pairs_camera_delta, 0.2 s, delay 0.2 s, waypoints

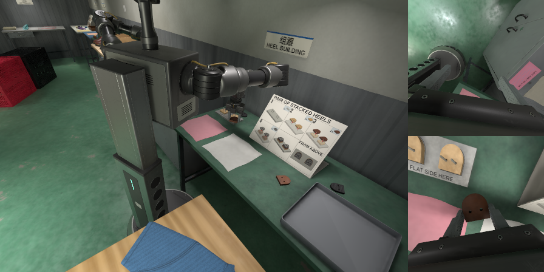R 198 -112 1251, 5 71 70, 90 27 -34, 54. L -363 -383 1332, -3 81 59, 57 -47 67, 110. Base. Camera 723, 3 -81 -59

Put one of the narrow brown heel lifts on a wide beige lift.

R: position x=-25 y=-68 z=+93 rotation rx=+0.0 ry=+13.0 rz=+8.8 grip=-10 | L: position x=+0 y=+0 z=+0 rotation rx=-0.7 ry=+0.0 rz=-0.4 | base forward=+0 left=+0 turn_left=+0.0
